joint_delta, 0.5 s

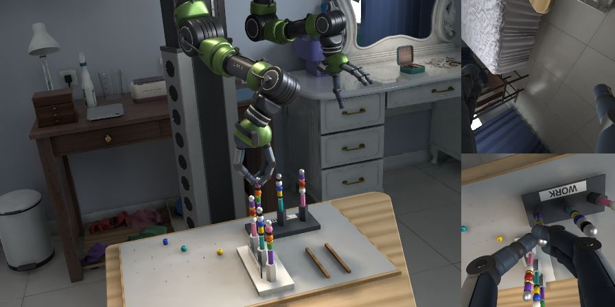R joints 2 27 55 -35 -100 -63, 582 -300 170, 0 0 -100, 49 87 0, 0, tips 0 -10 145, 12 2 144, -12 11 147. L joints 0 -18 119 -2 -100 -3, 438 224 246, 66 0 -76, -75 6 -65, 126, tips 0 75 145, 12 -74 147, -12 -74 147. Torso joints 820. Base. Camera 1453 -957 670, -77 52 -37, 59 81 -9

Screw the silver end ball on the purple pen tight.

R509513477523471560502t500498500i500503500m500503500
